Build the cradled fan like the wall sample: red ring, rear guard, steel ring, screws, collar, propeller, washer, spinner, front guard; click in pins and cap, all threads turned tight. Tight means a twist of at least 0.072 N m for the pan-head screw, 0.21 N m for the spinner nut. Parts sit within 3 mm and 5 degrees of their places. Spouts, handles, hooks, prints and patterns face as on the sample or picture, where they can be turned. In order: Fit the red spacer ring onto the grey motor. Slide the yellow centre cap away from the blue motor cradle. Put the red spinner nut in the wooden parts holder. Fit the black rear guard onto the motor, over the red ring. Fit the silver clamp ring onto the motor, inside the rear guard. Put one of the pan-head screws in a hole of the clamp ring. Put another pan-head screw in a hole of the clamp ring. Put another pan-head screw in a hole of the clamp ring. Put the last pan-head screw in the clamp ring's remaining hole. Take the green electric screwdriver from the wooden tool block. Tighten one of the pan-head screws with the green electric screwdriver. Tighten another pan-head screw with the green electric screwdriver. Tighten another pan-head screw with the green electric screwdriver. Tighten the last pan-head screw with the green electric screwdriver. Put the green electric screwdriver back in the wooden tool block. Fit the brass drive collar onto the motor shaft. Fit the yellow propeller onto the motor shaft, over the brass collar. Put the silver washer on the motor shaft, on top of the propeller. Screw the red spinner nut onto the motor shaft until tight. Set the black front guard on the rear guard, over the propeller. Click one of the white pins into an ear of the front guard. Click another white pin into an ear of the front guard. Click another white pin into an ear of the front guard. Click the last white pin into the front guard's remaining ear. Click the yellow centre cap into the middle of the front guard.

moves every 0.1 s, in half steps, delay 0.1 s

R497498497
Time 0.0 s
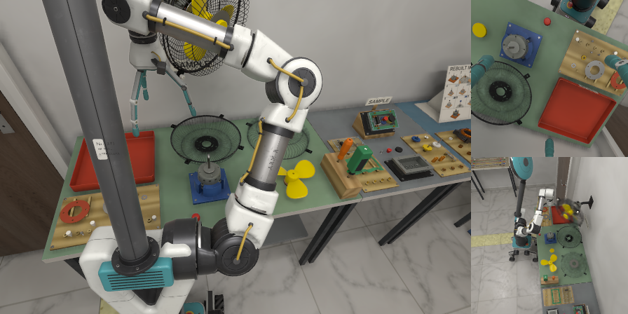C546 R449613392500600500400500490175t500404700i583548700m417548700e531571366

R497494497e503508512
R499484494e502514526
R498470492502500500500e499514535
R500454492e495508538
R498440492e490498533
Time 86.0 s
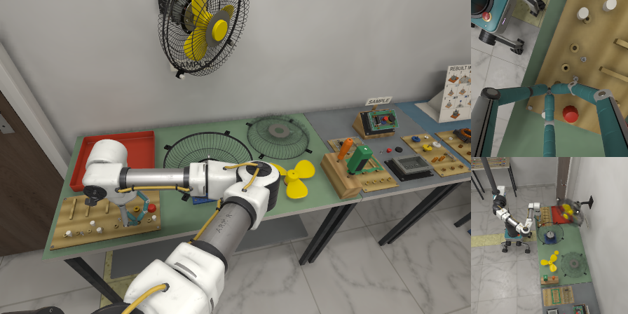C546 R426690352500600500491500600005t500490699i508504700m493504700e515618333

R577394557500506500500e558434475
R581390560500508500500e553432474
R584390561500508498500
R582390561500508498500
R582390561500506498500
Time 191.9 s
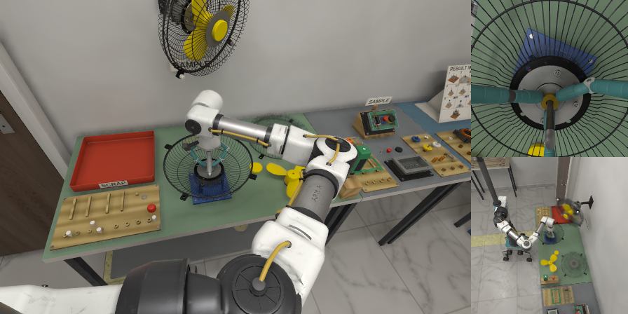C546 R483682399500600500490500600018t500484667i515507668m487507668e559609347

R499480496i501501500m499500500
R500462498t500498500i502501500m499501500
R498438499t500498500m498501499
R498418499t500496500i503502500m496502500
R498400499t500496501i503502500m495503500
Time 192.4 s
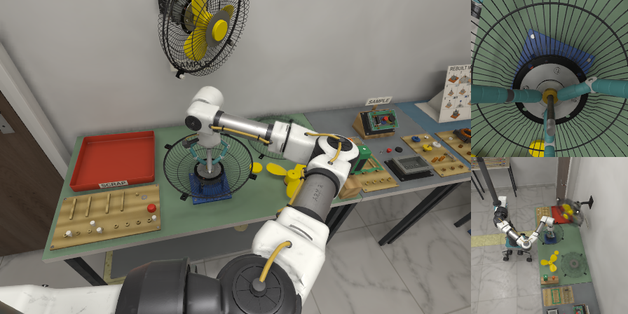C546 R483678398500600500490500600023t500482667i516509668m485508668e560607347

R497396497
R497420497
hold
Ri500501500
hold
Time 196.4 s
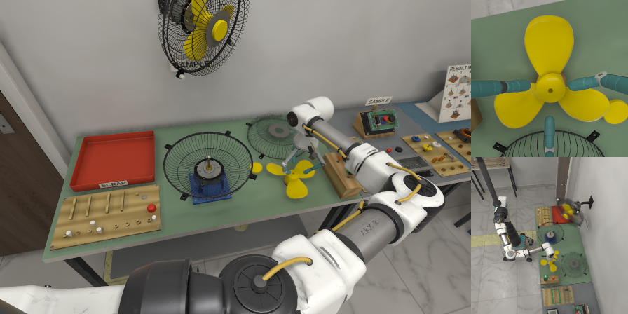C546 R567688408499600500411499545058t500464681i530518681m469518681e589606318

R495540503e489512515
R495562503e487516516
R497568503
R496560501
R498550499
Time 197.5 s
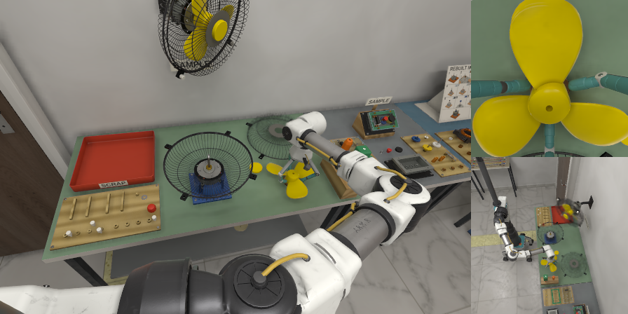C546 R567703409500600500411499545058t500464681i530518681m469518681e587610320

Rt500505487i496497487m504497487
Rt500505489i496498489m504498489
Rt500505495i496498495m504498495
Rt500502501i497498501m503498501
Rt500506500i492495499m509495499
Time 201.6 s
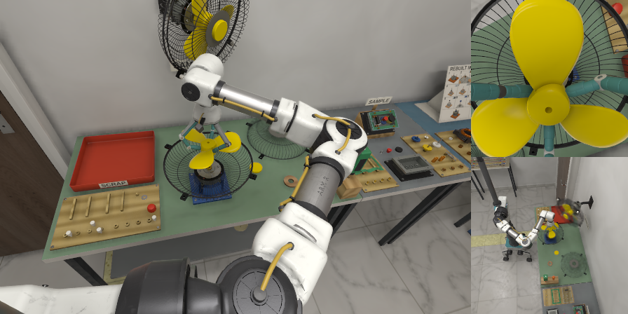C546 R482656398499600501424499565046t500471669i525515670m474515670e559596349

R497512497
R497510497
hold
hold
hold
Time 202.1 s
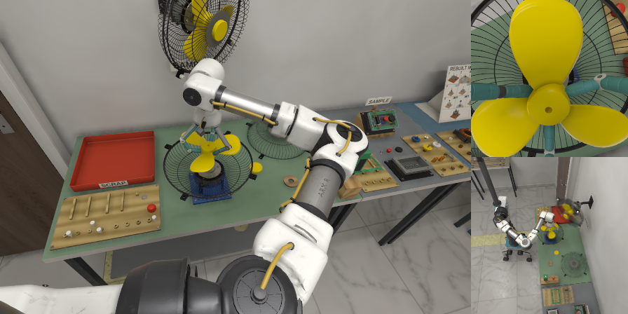C546 R482659398498600501423498564046t500471669i525514670m474515670e560598348

hold
R498498499
hold
R498510499
R497530497
R499550496
R499562496
R498560499
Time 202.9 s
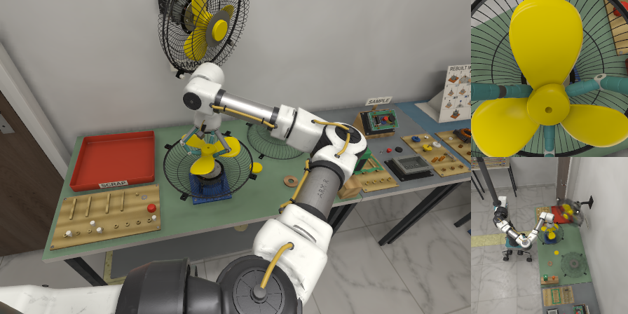C546 R482663398498600501423498564046t500471669i525514670m474515670e560600348

R497552497
R497536497
R499520496
hold
hold
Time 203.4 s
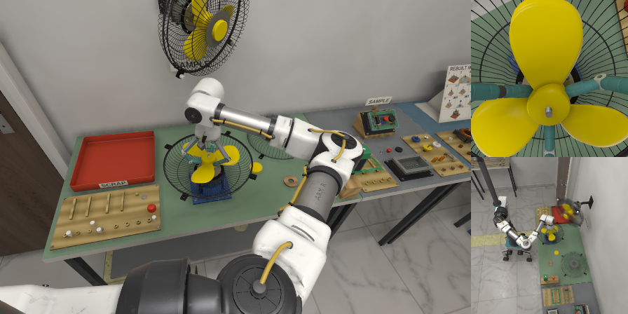C546 R482673398498600501423498564046t500471669i525514670m474515670e560605347

hold
Rt500507498i489495496m511493495
Rt500502499i496498499m504497499
Rt500500502i500500502m500500502
Rt500499504i501500504m500501504
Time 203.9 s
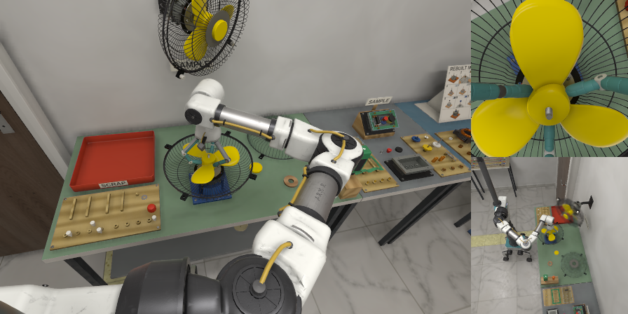C546 R482673398498600501423498564046t500471669i525515670m474515670e560605347

R498498499t500498507i501500507m499501507
Rt500498508i501500508m499501508
Rt500497509i502501509m498501510
Ri502501505m498501505
R497496497t500498503i502501502
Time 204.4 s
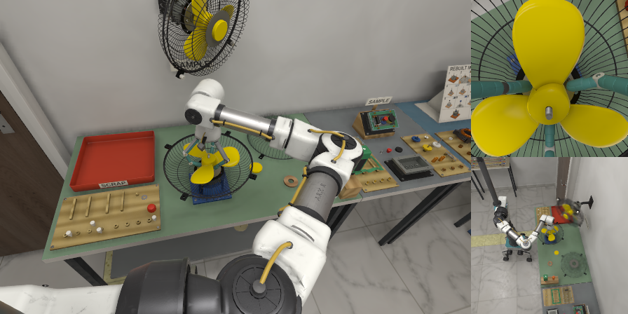C546 R482673398498600501423498564055t500466682i529517683m470518683e560605347

R499486496t500498501m499500500
R500472498t500498500i502501500
R500454498e504474499
R498438499
R498426499
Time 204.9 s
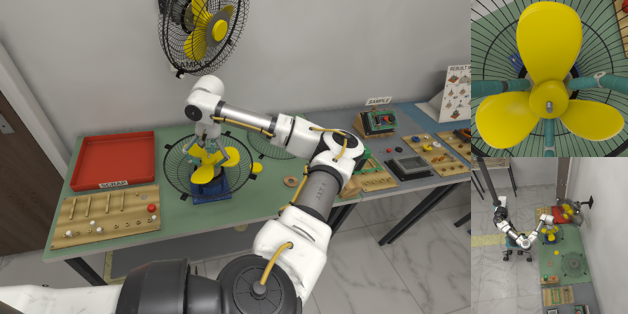C546 R482669398498600501423498564059t500464684i531518683m469518684e560604347

R497424497
R497440497
hold
hold
hold
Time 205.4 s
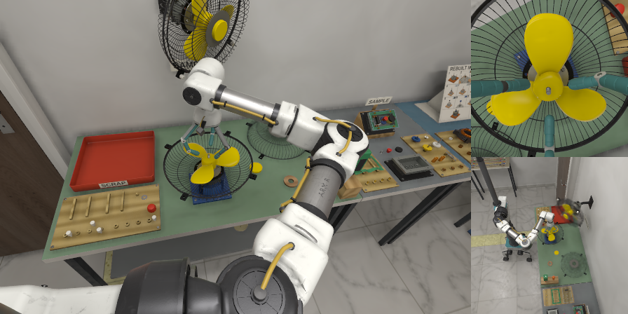C546 R482658398498600501423498564059t500464684i531518683m469518684e560597348

hold
R486498495500484500500t500503493i498499493m502499493
R473498492500468500500t500508484i493496484m507496484
R465498490501456498500t500512486i490494486m510494486
R460498489501452498500t500510493i491495493m508495493
R460498488501450498500t500504498i496498498m503498498
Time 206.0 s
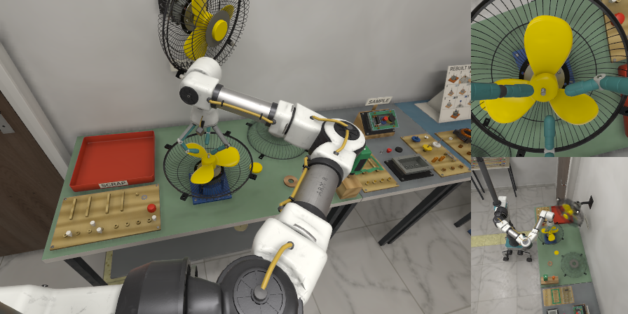C546 R479658398498600501416498554041t500473669i523513669m477513669e558597349

R458498488500448500500t500505497i494497497m506497497
R458498488500448500500t500501500i499499500m502499500
R458496488500448500500t500504499i496497499m505497498e478496512
R460496488500450500500t500500502i501500502m499500502
R460496488500450500500m499501501
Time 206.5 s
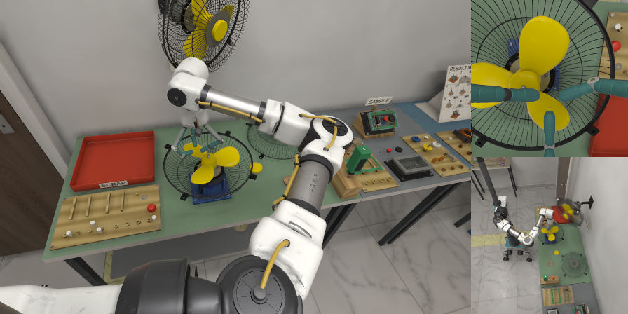C546 R472658396499600501402499521026t500480666i517509666m484509666e553598352

R457498486500450500500
R458498488502448500500i501501500
R458498488502448500500
R460498488502448500500
R460498488500450500500
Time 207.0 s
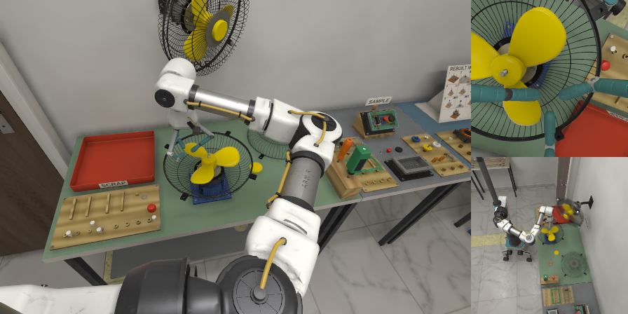C546 R464657394499600501401499486028t500480668i518510667m483510667e547597355

R460498488500450500500
R458498488500450500500
R457498486500448498500
R458498488500448498500
R458498488500448500500e473496509
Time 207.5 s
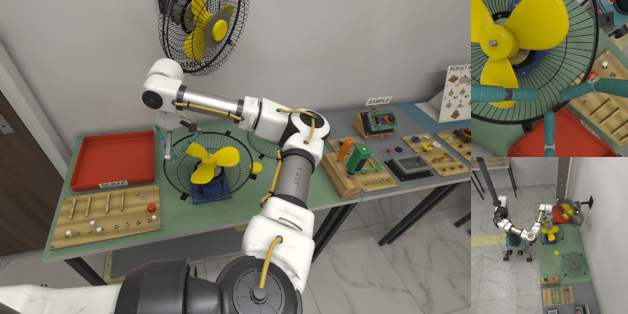C546 R456658392499600500412499453028t500480668i518510667m483510667e541598357

R460498488502450500500
R460498488502450500500
R460498488502450500500
R458498488500448500500
R458498488500448500500
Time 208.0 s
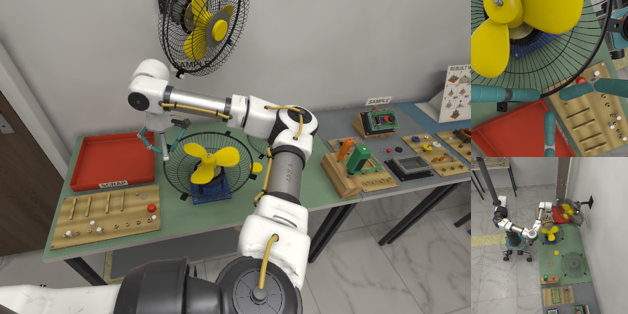C546 R448658390499600500433500426028t500480668i518510667m483510667e534597359

R460498488500448500500
R460498488500450500500
R460498488500450500500
R460498488500448500500
R462500487500448500500
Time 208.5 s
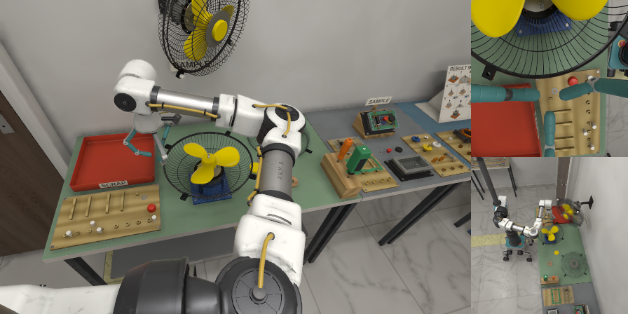C546 R440658388499600500463500407028t500480668i518510667m483510667e528597361

R462502489500448500500
R464504489500450500500
R465506490502450500500
R466506490502450500500e474498504
R468508489500448500500
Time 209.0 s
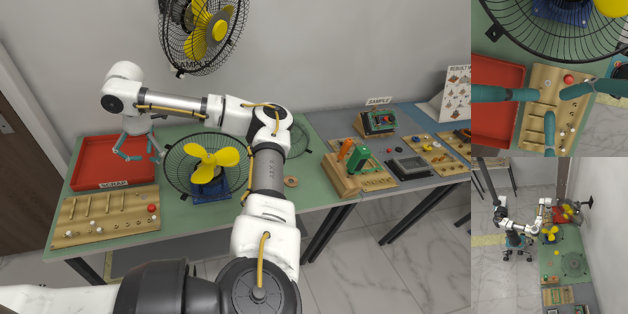C546 R434658386499600499494499400028t500480668i518510667m483510667e521598362

R470508489500448500500
R473510490500448500500
R473514490500450500500
R471520491500452500500
R466532490500458500500
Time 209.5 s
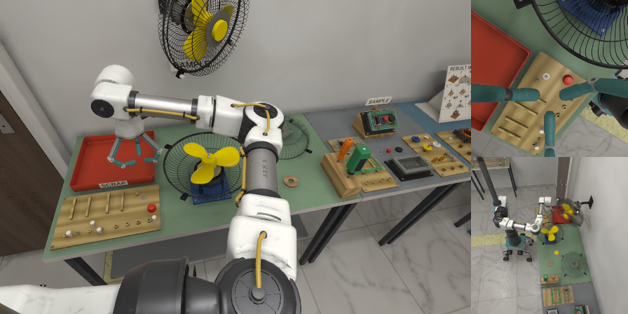C546 R428661384500600500532500405028t500480668i518510667m483510667e516598363

R462562489500470500500
R460596488
R468624489
R480636493e486568493
R491632496
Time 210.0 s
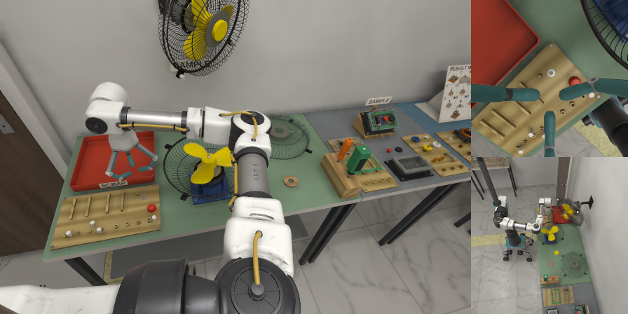C546 R422671383500600499550499413028t500480668i518510667m483510667e510606363

R499618496
R509592494
R516566490
R514538490
hold
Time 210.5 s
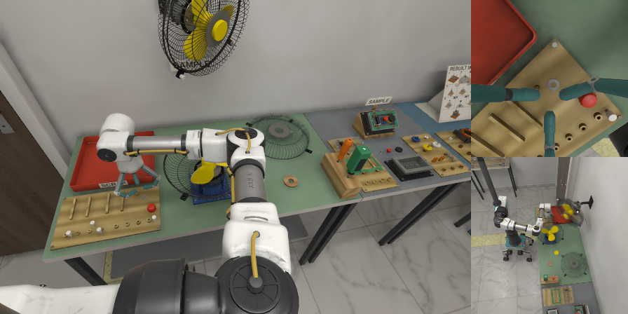C546 R421696382500600499550499414028t500480668i518510667m483510667e510617361

hold
hold
R500498498
hold
hold
